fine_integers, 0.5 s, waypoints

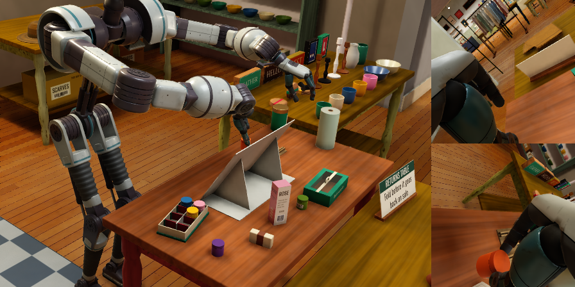R 589 217 125, 22 24 -94, -68 74 3, 18, tips 22 31 153, 23 84 155, 9 55 79. L 690 471 254, 30 17 -94, -93 -16 -33, 29, tips 21 -24 153, 22 -92 155, 9 -54 93. Base. Camera 1599 -1420 1039, -52 73 -44, 80 60 6
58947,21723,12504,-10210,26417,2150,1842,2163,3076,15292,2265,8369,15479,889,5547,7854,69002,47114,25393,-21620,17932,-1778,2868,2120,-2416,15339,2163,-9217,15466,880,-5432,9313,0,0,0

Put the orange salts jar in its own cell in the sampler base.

59682,14198,14744,-2330,28054,817,331,2250,4110,15100,2398,7289,15251,889,5565,7818,68969,47103,25298,-21627,17934,-1754,2875,2119,-2401,15349,2141,-9211,15467,848,-5456,9271,4,-11,-1
